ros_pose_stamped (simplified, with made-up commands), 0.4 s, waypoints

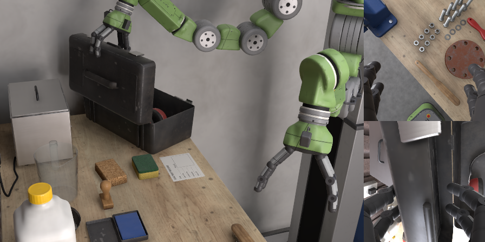R 709 -222 303, 43 15 -89, -83 -30 -46, 69, tips 19 -43 147, 18 42 147, -18 42 147, -18 -41 146. L 490 612 274, 26 27 -93, 73 -69 1, 126, tips 18 74 147, 18 -74 147, -18 -74 147, -18 74 147. Camera 991 1283 846, -31 -83 -46, -94 33 3
right_pose: {position: {x: 0.7088, y: -0.2217, z: 0.3034}, orientation: {x: -0.796, y: 0.558, z: -0.138, w: 0.193}}
right_gripper: {position: 0.0689}
right_thumb: {thumb_x: 0.0186, thumb_y: -0.0429, thumb_z: 0.1467}
right_index: {index_x: 0.0184, index_y: 0.0420, index_z: 0.1466}
right_middle: {middle_x: -0.0184, middle_y: 0.0419, middle_z: 0.1466}
right_ring: {ring_x: -0.0184, ring_y: -0.0415, ring_z: 0.1464}
left_pose: {position: {x: 0.4902, y: 0.6125, z: 0.2735}, orientation: {x: -0.901, y: -0.389, z: -0.177, w: 0.072}}
left_gripper: {position: 0.1261}
left_thumb: {thumb_x: 0.0184, thumb_y: 0.0740, thumb_z: 0.1466}
left_index: {index_x: 0.0184, index_y: -0.0741, index_z: 0.1465}
left_middle: {middle_x: -0.0184, middle_y: -0.0741, middle_z: 0.1465}
left_ring: {ring_x: -0.0184, ring_y: 0.0741, ring_z: 0.1465}

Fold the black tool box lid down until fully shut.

right_pose: {position: {x: 0.6450, y: -0.2539, z: 0.3090}, orientation: {x: -0.781, y: 0.569, z: -0.151, w: 0.210}}
right_gripper: {position: 0.0716}
right_thumb: {thumb_x: 0.0177, thumb_y: -0.0437, thumb_z: 0.1467}
right_index: {index_x: 0.0184, index_y: 0.0440, index_z: 0.1466}
right_middle: {middle_x: -0.0184, middle_y: 0.0449, middle_z: 0.1466}
right_ring: {ring_x: -0.0184, ring_y: -0.0445, ring_z: 0.1464}
left_pose: {position: {x: 0.4902, y: 0.6120, z: 0.2739}, orientation: {x: -0.901, y: -0.389, z: -0.178, w: 0.072}}
